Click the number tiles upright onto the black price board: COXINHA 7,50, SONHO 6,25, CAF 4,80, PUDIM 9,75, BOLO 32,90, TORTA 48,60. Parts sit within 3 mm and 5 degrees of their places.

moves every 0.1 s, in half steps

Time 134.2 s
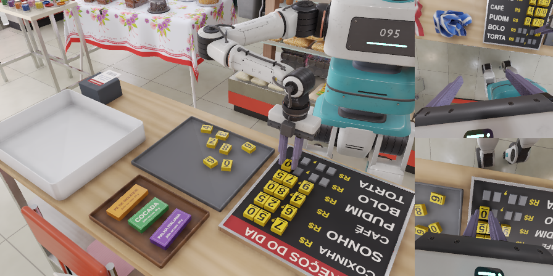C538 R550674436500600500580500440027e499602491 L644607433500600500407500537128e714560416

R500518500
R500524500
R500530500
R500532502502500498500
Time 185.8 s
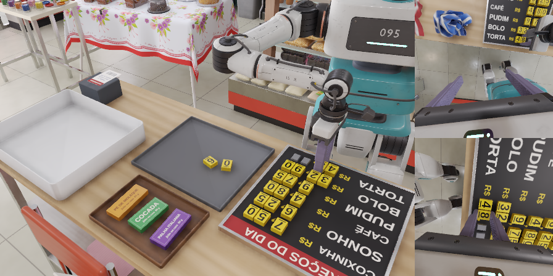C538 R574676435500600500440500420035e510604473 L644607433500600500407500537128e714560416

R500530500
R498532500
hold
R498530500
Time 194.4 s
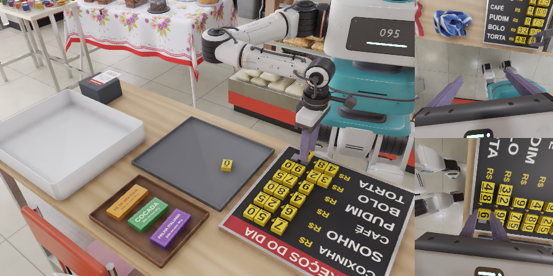C538 R565671442501600501440501420035e502601484 L644607433500600500407500537128e714560416

R500502500
hold
hold
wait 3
R498508500
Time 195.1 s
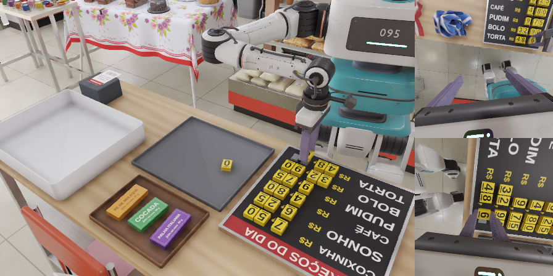C538 R565672442501600500440501420035e502601484 L644607433500600500407500537128e714560416

R498516502
R498518502
R498516500
R500516500
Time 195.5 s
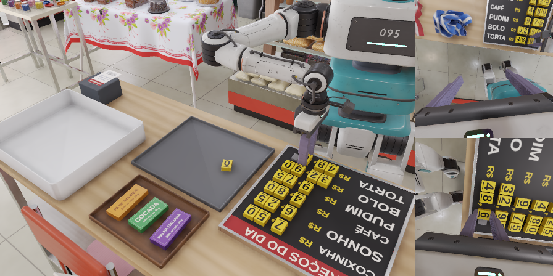C538 R564675442501600500440501420035e502603485 L644607433500600500407500537128e714560416

R500518500
R500520500e502504498
R498524500e500504500
R498528500500500500500
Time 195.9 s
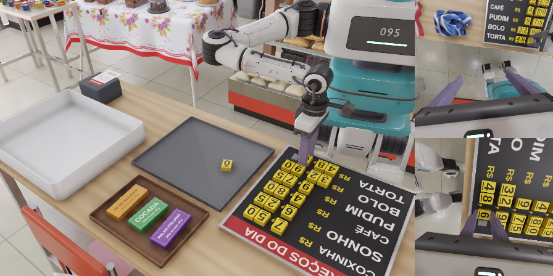C538 R565676442501600500440500420035e502603485 L644607434500600500407500537128e714560416

R498532500
hold
hold
R498520500
R498510502
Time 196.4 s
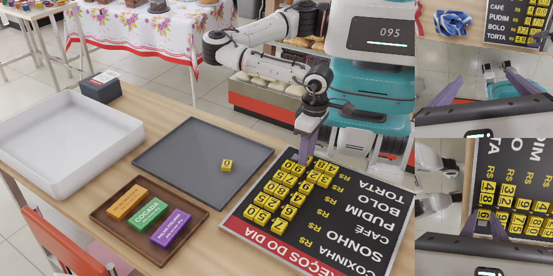C538 R565676442500600500440500420035e502603485 L644607434500600500407500537128e714560416

R498504500
R498498500
R498496500
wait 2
R498498500500500500510
R498500500500500500506
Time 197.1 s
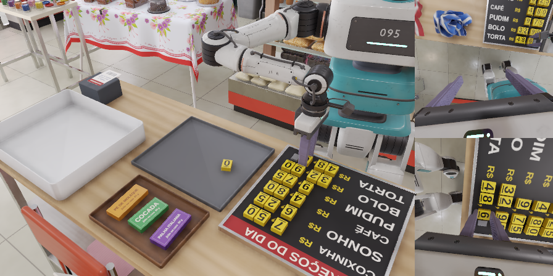C538 R565676442501600500440500420035e502603485 L644607433500600500407500537128e714560416

hold
hold
hold
hold
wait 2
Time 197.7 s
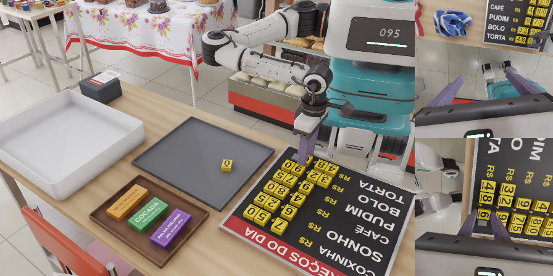C538 R564676442501600500440500420041e502603485 L644607433500600500407500537128e714560416

R500490500
R500482500
R500476500
R500472500500502500503
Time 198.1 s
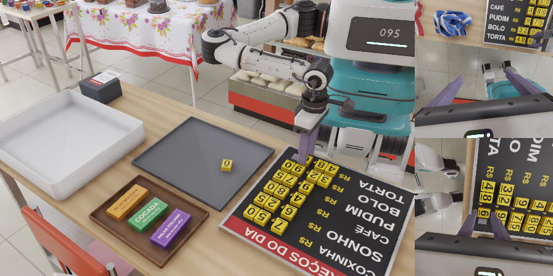C538 R564673442501600500440500420041e502602485 L644607433500600500407500537128e714560416

R494476501500508500500
R486484500500518500500
R474488500500536500500
R462490499500552500500
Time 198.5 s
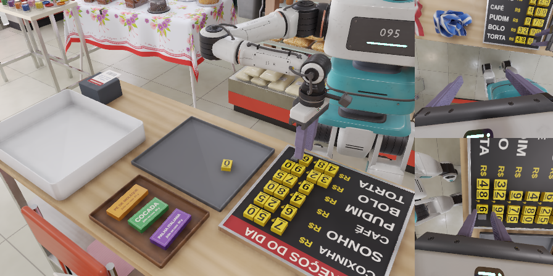C538 R561669442500600500428500431044e501600488 L644607433500600500407500537128e714560416

R452494501502566500500
R444496502502576500500e483490541
R441498500500578500500
R443500500500578502500
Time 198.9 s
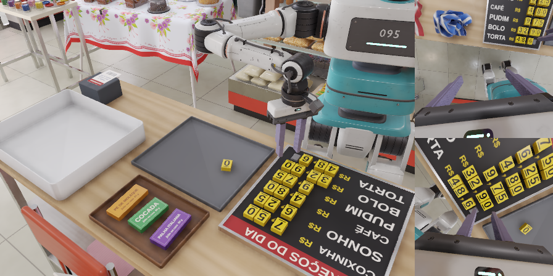C538 R551668443501600500404501472044e497599497 L644607433500600500407500537128e714560416

R443502500500578502500
R441500500500578500500
R442500502500578500500
R442500502500578500500
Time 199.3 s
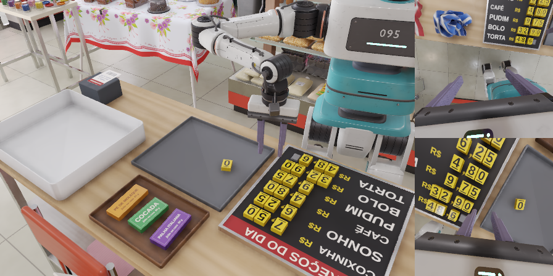C538 R536668443501600500408501539044e495600506 L644607433500600500407500537128e714560416

R441500500500578502500e494494529
R443500500500576502500e496492527
R443500500500576500500
R441502500500578500500
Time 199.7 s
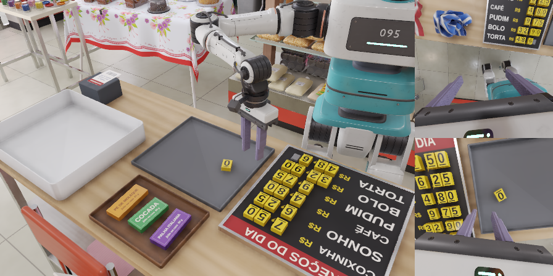C538 R525668443500600500439500580044e494599512 L644607433500600500407500537128e714560416

R441502500500578500500
R443504500500576500500
R450508501500570502500
R458510500500560502500
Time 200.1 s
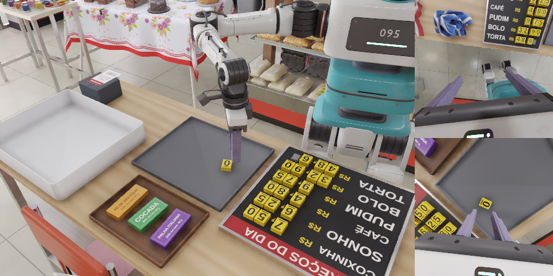C538 R511669443500600500501500600044e494600516 L644607433500600500407500537128e714560416

R470512500500542500500
R482514500500524500500
R490514501500512502500
R498512500
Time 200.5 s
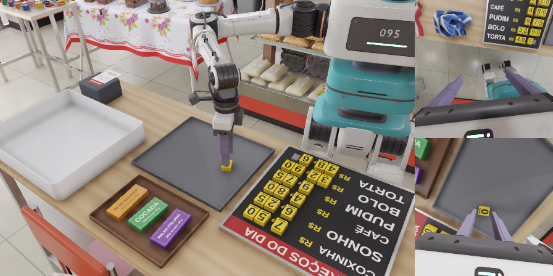C538 R506672443500600500523500597044e494601517 L644607433500600500407500537128e714560416

hold
R500502500
hold
hold
hold
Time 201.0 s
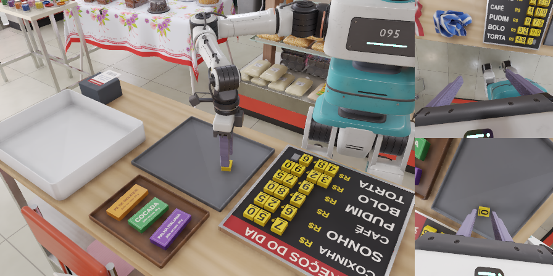C538 R506672443499600500523500597044e494601517 L644607433500600500407500537128e714560416

R500508500
R500518500
R500524500e500498498
R500526500
